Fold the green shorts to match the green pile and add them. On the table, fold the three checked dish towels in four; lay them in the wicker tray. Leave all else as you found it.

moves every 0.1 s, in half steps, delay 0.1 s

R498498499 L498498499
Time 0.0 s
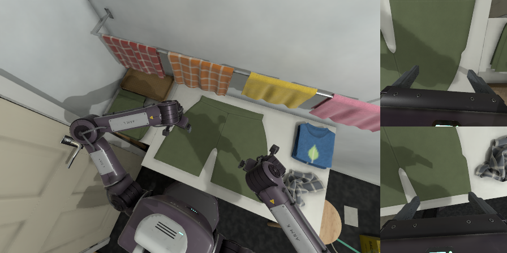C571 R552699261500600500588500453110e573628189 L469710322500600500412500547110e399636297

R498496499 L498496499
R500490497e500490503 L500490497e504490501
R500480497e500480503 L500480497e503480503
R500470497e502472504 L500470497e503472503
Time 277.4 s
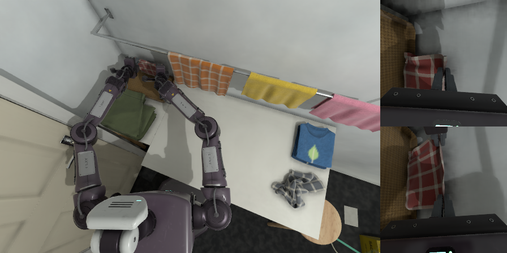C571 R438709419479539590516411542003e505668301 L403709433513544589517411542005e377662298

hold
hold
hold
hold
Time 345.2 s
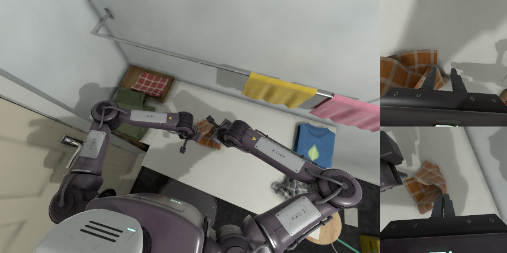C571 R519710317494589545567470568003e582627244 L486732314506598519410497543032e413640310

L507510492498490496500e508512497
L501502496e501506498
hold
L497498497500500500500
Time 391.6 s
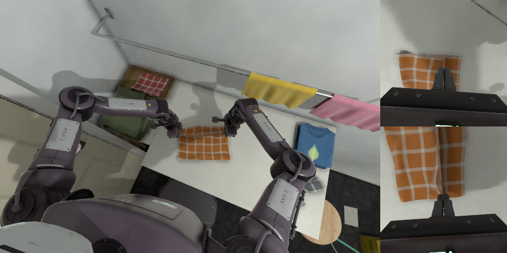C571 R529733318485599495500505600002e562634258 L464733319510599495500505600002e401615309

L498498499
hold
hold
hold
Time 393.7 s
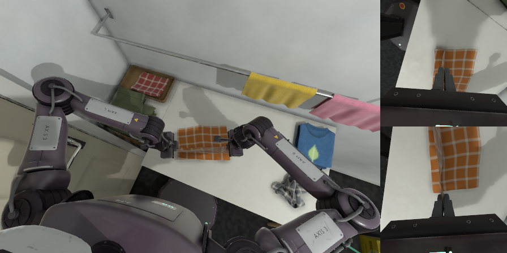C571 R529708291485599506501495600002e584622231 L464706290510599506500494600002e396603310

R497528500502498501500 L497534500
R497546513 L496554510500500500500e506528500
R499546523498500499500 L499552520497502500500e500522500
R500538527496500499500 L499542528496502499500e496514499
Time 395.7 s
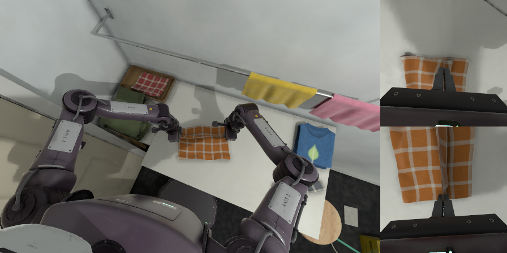C571 R529736314485599495500505600002e564635255 L464736314510599495500505600002e402618309

R501510511498500499500 L501510517e518502500
R501514517497500500500 L502514523498500499500
R500516521497500500500 L502516528497500500500
R500518521 L501518530
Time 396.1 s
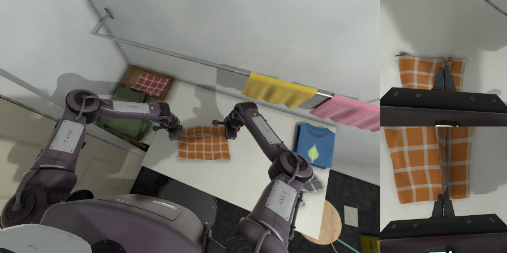C571 R530738316484599494500506600002e560636258 L465738318510599494500506600002e404618309

R500516521498500499500 L501518530498500499500
R501516520 L501518530
R501516520 L499516528
R501512517 L497510524500500500500
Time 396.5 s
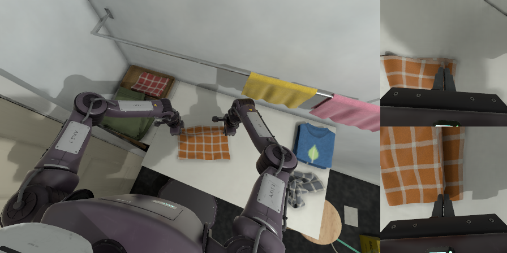C571 R530743322485599492500508600002e552637263 L465743325510599492500508600002e408622308

R499506510 L500508516
hold
hold
R500496494 L498498499
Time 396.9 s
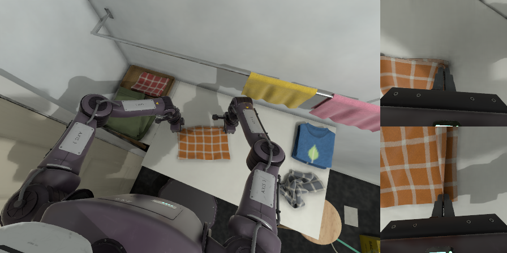C571 R530745325485599492500508600002e546637267 L465745329510599492500508600002e411624307

hold
hold
R498498496497500500500
hold
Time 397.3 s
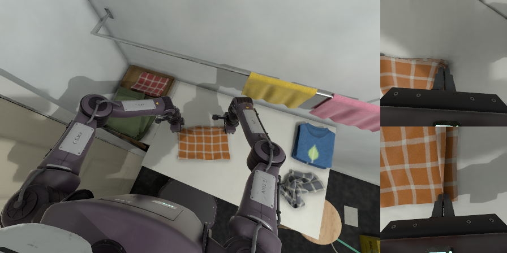C571 R530745325485599493500508600002e546637267 L465745329510599492500508600002e411624307

R498496496
hold
hold
R498498496 L498500509
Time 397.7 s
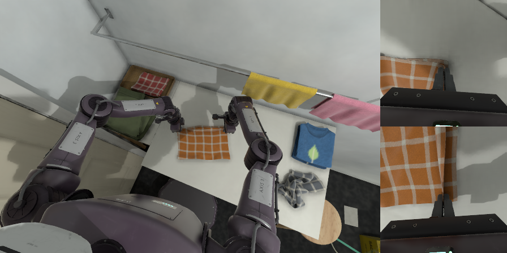C571 R530745325485598491500509600002e544637268 L465745329510599492500508600002e411624307

R498498499500500500514 L497500516500500500515
R498498499500500500506 L497500513500500500505
R498496496500500500514 L496500507500500500513
hold
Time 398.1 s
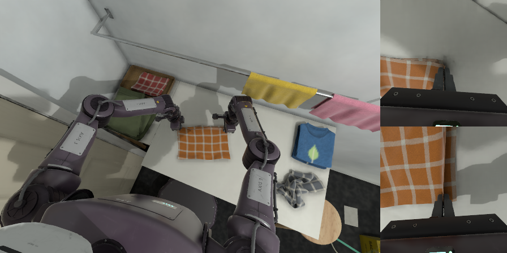C571 R530746326485598491500509600002e543637268 L465745333510599492500508600002e412624307

hold
hold
hold
hold
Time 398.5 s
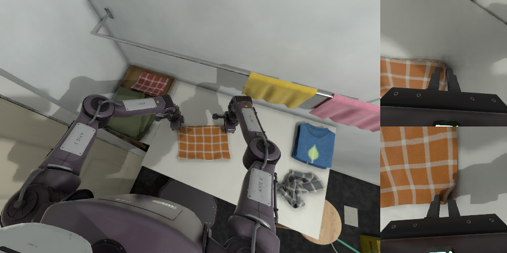C571 R530745326485598491500509600016e543637268 L465745333510599492500508600015e412624307

R497498495501500498510 L498498499500500500511
hold
R500496494502500501508 L500496497500500500508
R501492496 L500494497
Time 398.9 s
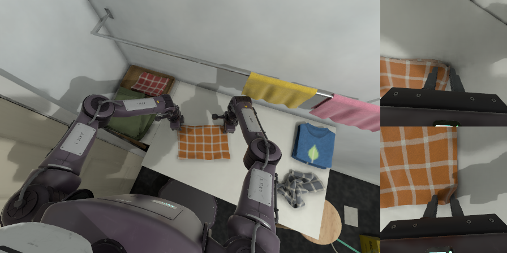C571 R530745326485599492500508600032e544637268 L465745333510599492500508600033e412624307

R500484497 L500488500
R497460503503500500500 L499466504503500500500
R499438507504502498504 L498444506506500500504
R498436506503506500500 L498442506504504501500e489460512
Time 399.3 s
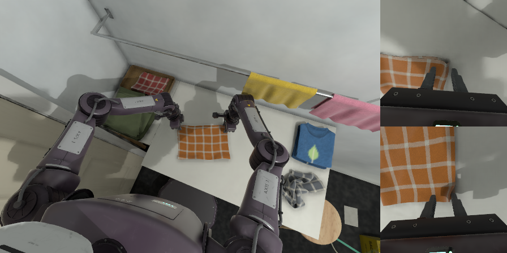C571 R530740327485599493500507600038e548636267 L465740334510599494500506600038e411622308

R497446500504510501500 L499452504502508501500e499466507
R497460492504518501500 L503462503502516501500e509474505
R497470482503526503503 L504470501504522501503e514474505
R494474471505530504500 L504476498504526501500e513482503
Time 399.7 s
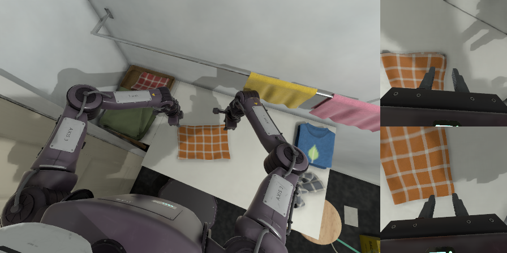C571 R530729327484599498511504599041e558632262 L466730335509599495509504599041e408614310

R493476462505532504500 L504476498502526501500e514484502
R491476455503532503500 L505476497502524501500
R490478451503530503504 L507478495503526503504
R487480448503530503500e535498451 L507482495503526503500e516494500
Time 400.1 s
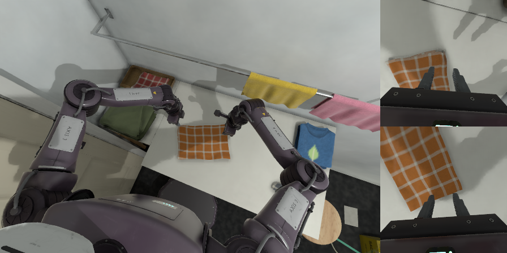C571 R529724318482598505535501594045e568634251 L467725335507600496528502596045e410609311

R488482447505532504500e532496451 L508484497504526501500e510502498
R488484447505532504500 L508486497504524501500
R486486446503530503503 L511486496502524501503
R485488447503530503500 L511486496502526501500
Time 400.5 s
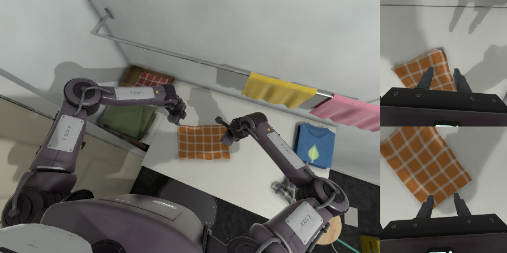C571 R526720307482598513556499583048e576633238 L469722335505600497547500588048e412607311

R484488454505530504500 L511486496504526501500
R485490460503530503500 L511488496504526501500
R483492464504530501500 L511490496503526503503
R481492470504528501500 L513492498503528503500
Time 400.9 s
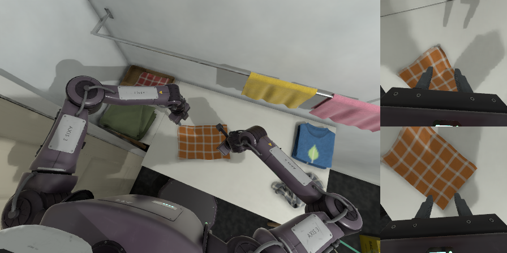C571 R523718297484597520574498567048e580632229 L473720334503600499564499577051e416604310

R480494474503526503503 L517492496504530501500e520500496
R477494480503524503500 L518492497504530501500e518508497
R475494480503524503504 L521492497503530503503e525510495
R472494483503524503500 L524492497503530503500
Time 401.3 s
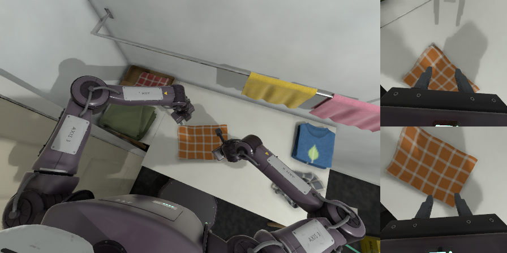C571 R519717292487596525586498551048e581633224 L477718334501600501580498560054e420603310

R469494484504524501500 L525492495504532501500
R466494487504526501500 L528492495504532501500
R464496490503526503500 L529494494503530503503
R461496493503524503500 L531494495503530503500e533510489
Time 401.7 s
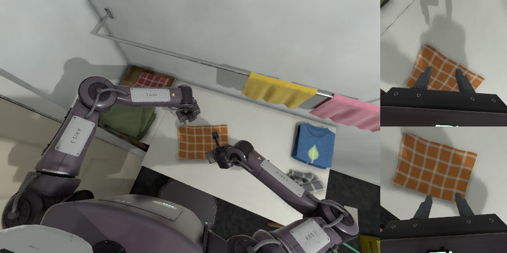C571 R512716289491595530595498532052e580636224 L483717333500600503592499539057e426603308

R460496494504524501500e479524524 L532494496504530501500e528512490
R459496496503526500503 L534496495503530500500e532508488
R457496497502526501500 L535496493504532501503e536508486
R457498497503524503500 L536496495504532501500e536516486
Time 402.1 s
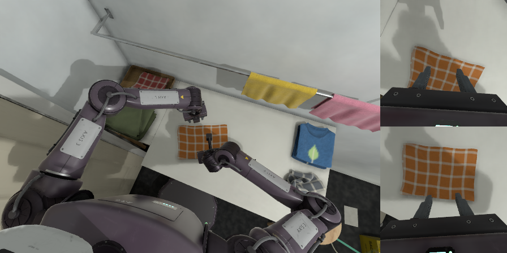C571 R504715289496594534599499513052e575642228 L491716332500600506599499517060e433604306

R460498500504522501500 L534496495504528501500e530518487
R475498502503514500500 L520498496502516501500e520514489
L505498497500506500500
hold
